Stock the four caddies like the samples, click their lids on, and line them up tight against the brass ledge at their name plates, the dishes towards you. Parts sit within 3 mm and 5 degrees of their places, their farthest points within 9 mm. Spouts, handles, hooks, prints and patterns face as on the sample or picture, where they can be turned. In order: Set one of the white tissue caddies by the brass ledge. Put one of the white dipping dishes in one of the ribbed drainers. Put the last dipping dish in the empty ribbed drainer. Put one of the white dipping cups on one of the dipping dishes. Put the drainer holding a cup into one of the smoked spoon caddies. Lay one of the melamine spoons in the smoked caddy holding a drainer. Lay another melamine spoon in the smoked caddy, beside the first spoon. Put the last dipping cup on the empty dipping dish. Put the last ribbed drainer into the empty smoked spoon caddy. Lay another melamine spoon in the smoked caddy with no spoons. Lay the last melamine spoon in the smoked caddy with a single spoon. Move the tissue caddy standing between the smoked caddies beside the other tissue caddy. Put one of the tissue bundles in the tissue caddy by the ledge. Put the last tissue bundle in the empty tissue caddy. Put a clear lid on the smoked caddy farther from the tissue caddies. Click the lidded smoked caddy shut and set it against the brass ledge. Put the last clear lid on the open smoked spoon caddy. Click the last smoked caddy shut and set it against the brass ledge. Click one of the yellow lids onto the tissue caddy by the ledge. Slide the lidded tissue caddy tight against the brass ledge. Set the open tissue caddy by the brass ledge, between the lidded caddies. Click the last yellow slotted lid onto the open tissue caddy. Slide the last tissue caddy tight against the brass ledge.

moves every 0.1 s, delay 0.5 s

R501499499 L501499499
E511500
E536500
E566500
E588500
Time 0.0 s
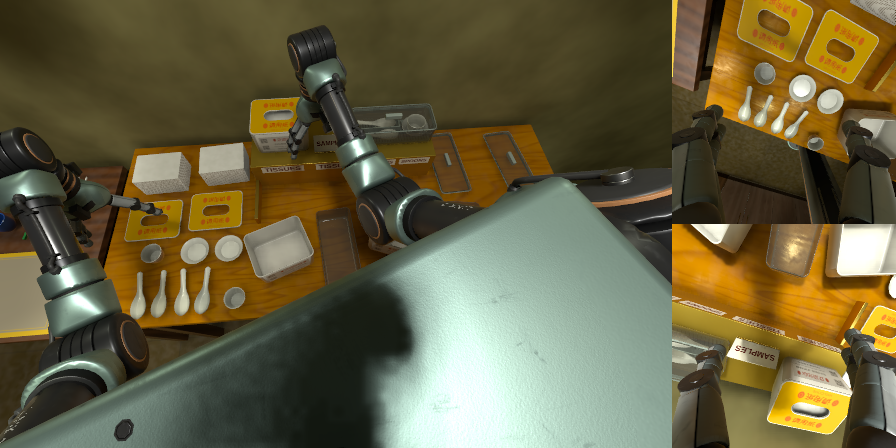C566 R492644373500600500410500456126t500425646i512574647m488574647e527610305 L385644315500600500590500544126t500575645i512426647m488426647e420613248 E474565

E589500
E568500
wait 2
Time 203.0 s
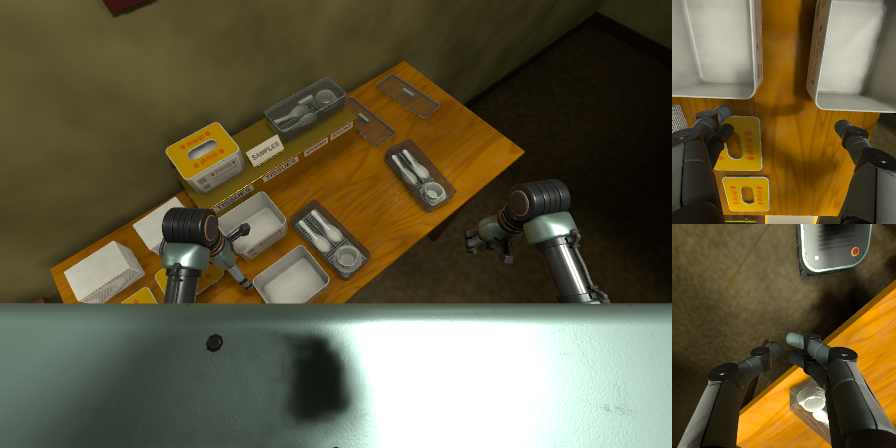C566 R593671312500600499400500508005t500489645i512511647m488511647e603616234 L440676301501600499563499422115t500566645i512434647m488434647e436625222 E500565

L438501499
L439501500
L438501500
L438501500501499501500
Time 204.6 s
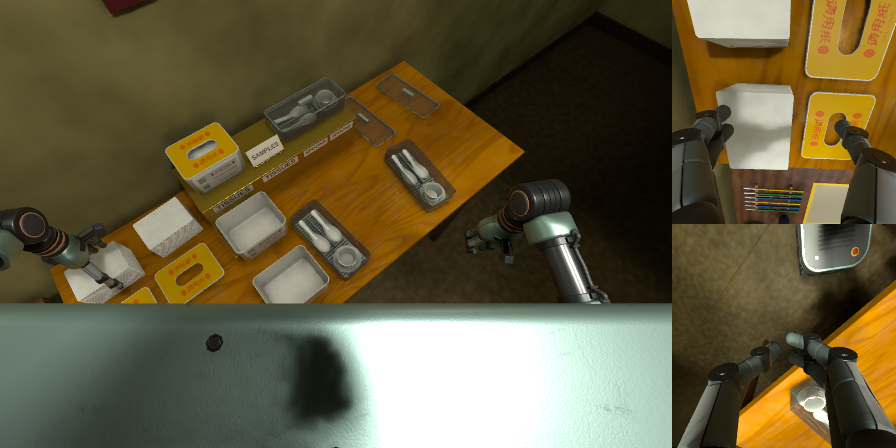C566 R593671313500600499400500508005t500489645i512511647m488511647e603616234 L354679302501600500565499424115t500566645i512434647m488434647e374586234 E500565

hold
hold
hold
hold
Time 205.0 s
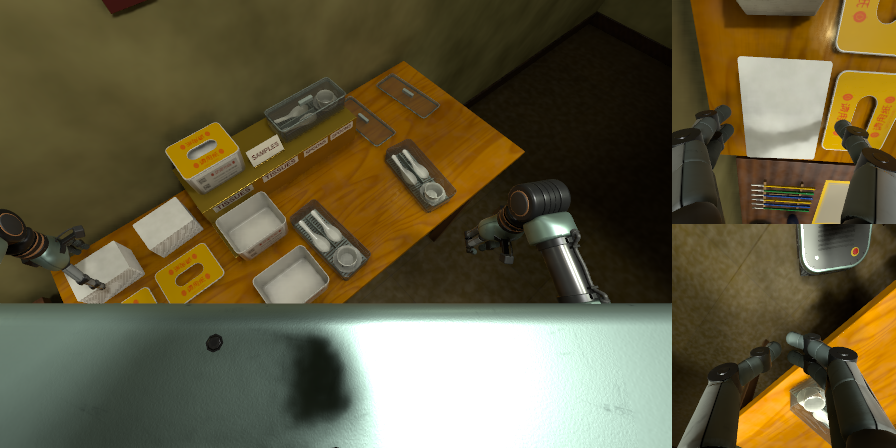C566 R593671312500600499400500508005t500489645i512511647m488511647e604616234 L342683302501600500566500424115t500566645i512434647m488434647e376590238 E500565

hold
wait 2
L500508499
L499516500
L500518500
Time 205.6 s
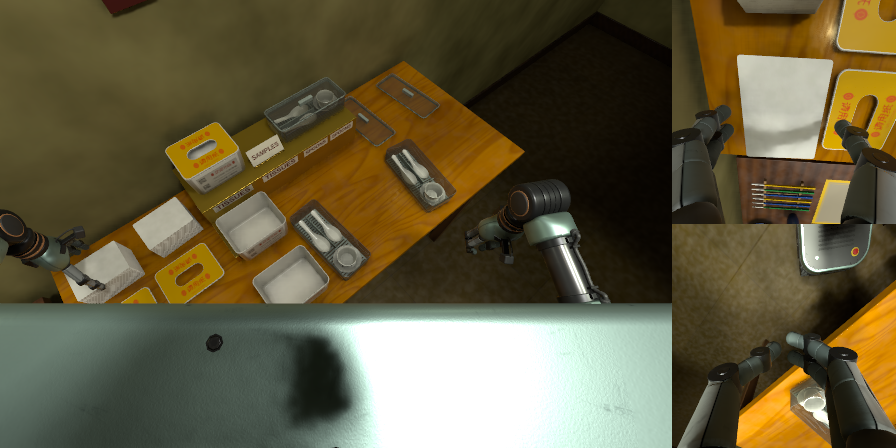C566 R593671312500600499400500508005t500489645i512511647m488511647e603616234 L342683302500600500566500424115t500566645i512434647m488434647e376590238 E500565

L500516499
L501509499500500501500
hold
hold
Lt500496500i500504500m500503500
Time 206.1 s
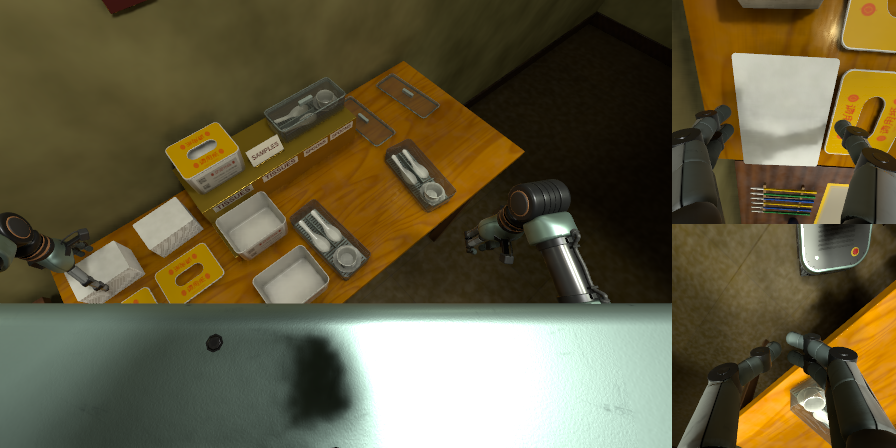C566 R593671313500600499400500508005t500489645i512511647m488511647e603616234 L342687302500600500566500424115t500566645i512434647m488434647e378594240 E500565

L500499499t500495500i500505500m500504500
Lm500504500
Lt500497500i500505500m500504500
Li500505500m500504500
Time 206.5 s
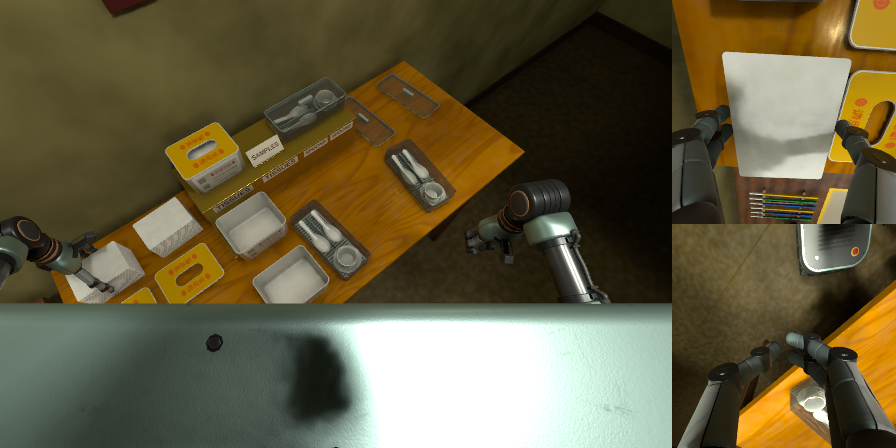C566 R593671312500600499400500508005t500489645i512511647m488511647e603616234 L342691302500600500566500424115t500566645i512434647m488434647e381597242 E500565

Lt500498500i500505500m500504500
Lt500498500i500500499m500504500
Lt500502500i500499500m500504500
Lt500499500i500502500m500500499
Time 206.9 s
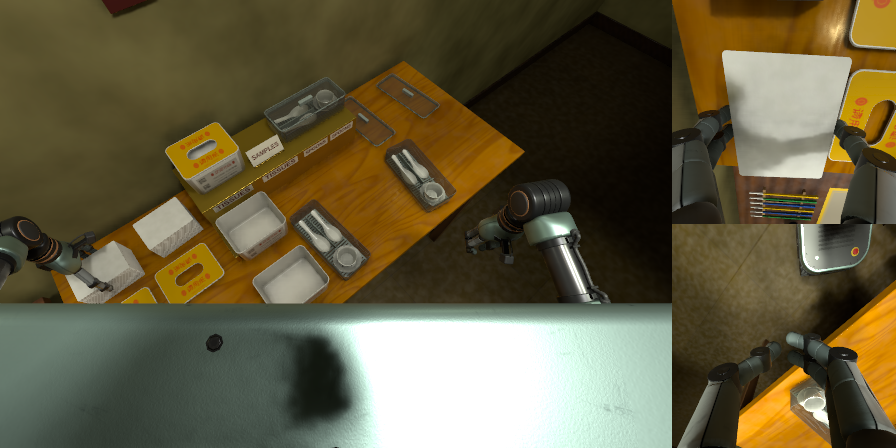C566 R593671312500600499400500508005t500489645i512511647m488511647e603616234 L342691302500600500566500424106t500562646i512439647m488439647e381597242 E500565

Lt500495501i500505501m500502500
Lt500490501i500508501m500504501
Lt500490501i500508501m500506501
Lt500490501i500509501m500508501
Li500509501
Lm500508501
hold
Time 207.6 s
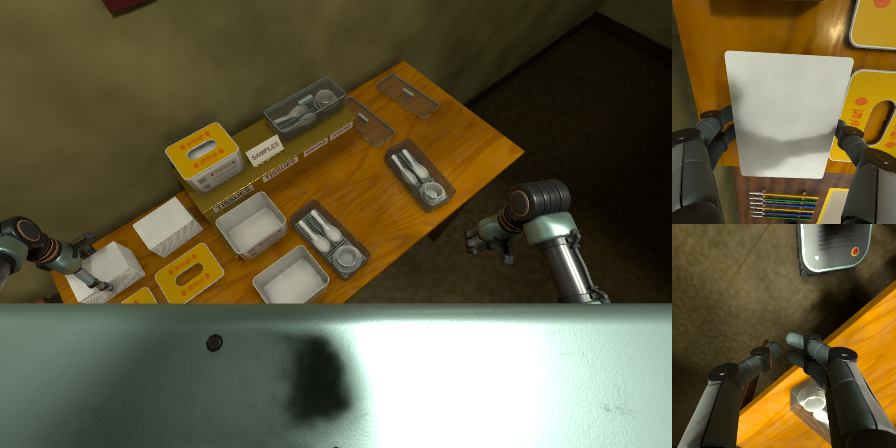C566 R593671312500600499400500508005t500489645i512511647m488511647e603616234 L342691302500600500566500424101t500560646i512443646m488442646e381597242 E500565

hold
L501490499t500490500i500508500
L502479499
L508467499
L517459499
L531460499
L543466499t500492501i500508501m500507500
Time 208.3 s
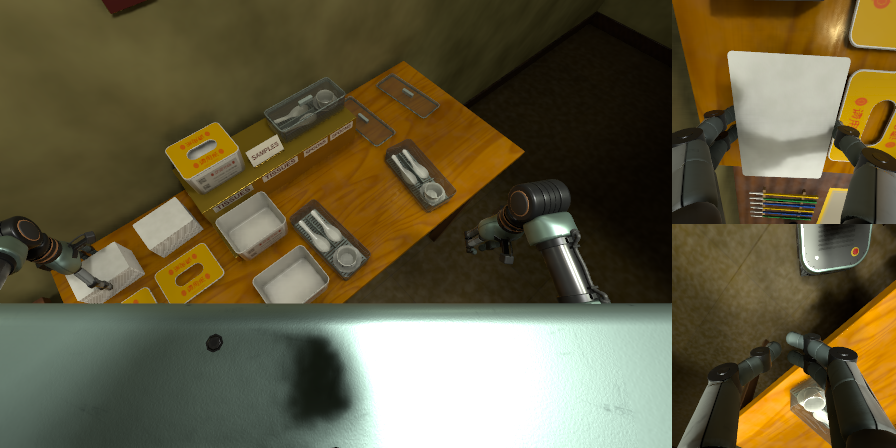C566 R593671312500600499400500508005t500489645i512511647m488511647e603616234 L342691302500600500566500425095t500557646i512446647m488445647e381597242 E500565

L551476499500501499500
L556483499
L558490499
L558493500499500499500
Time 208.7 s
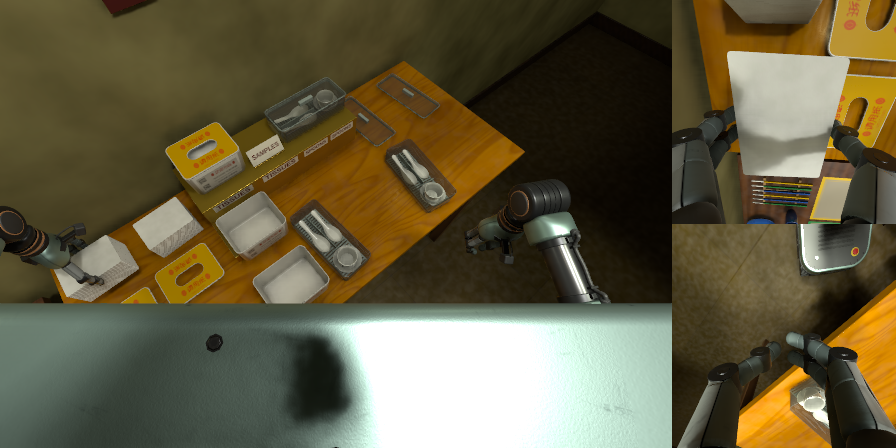C566 R593671312500600499400500508005t500489645i512511647m488511647e604616234 L347677303499600500566501424093t500556645i512446647m488446647e374586236 E500565

L556495502
L555495504
L554496507501501500500
L555496511
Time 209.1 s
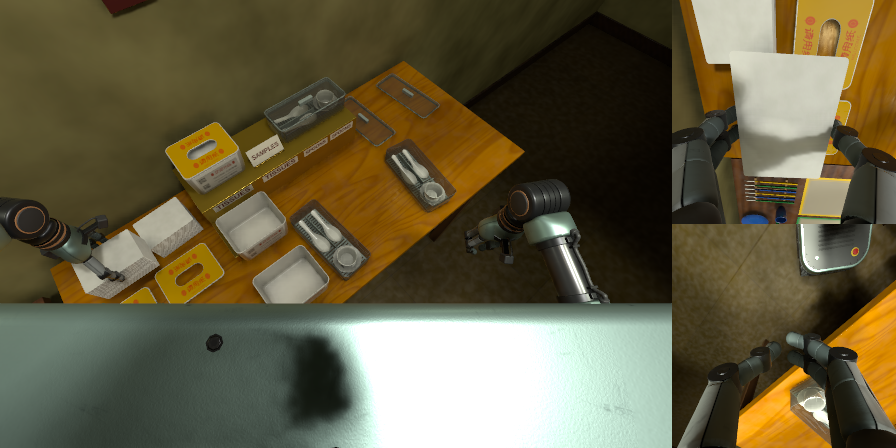C566 R593672312500600499400500508005t500489645i512511647m488511647e603616234 L368668302499600500565501424092t500556646i512447647m488447647e366568235 E500565

L556495514
L555495516
L554496518
L553496519
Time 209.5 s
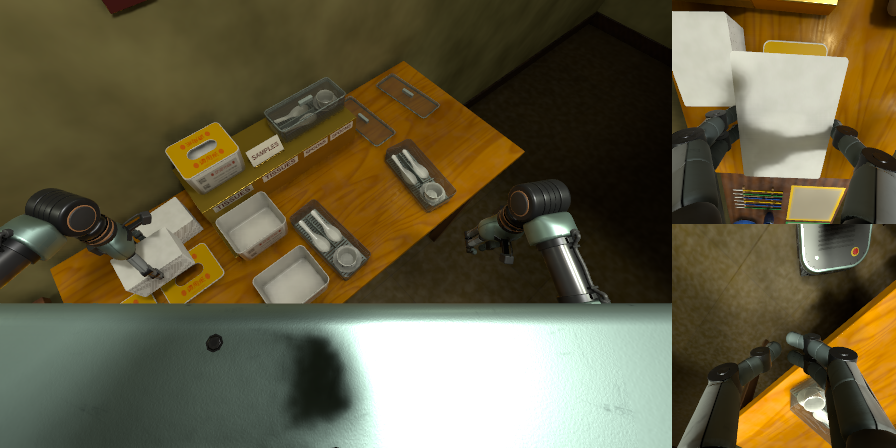C566 R593671312500600499400500508005t500489645i512511647m488511647e603616234 L392666304500600500565500424092t500556646i512447647m488447647e373583230 E500565

L553496520500501500500
L552496521
L550495522
L546496520
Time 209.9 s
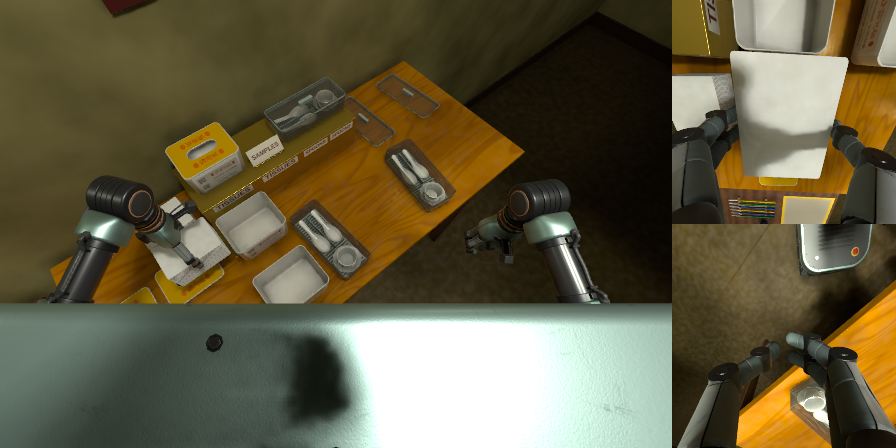C566 R593671312500600499400500508005t500489645i512511647m488511647e603616234 L416664311500600500564500423092t500556646i512447647m488447647e396612232 E500565

L537497516500500500500
L526497511
L512498505
hold
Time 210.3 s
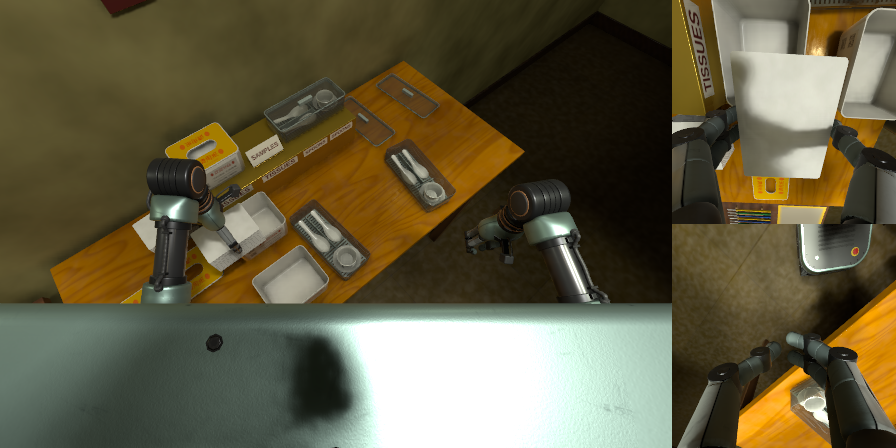C566 R593672312500600499400500508005t500489645i512511647m488511647e603616234 L438663320500600500563500423092t500556646i512447647m488447647e431626242 E500565

hold
hold
hold
hold
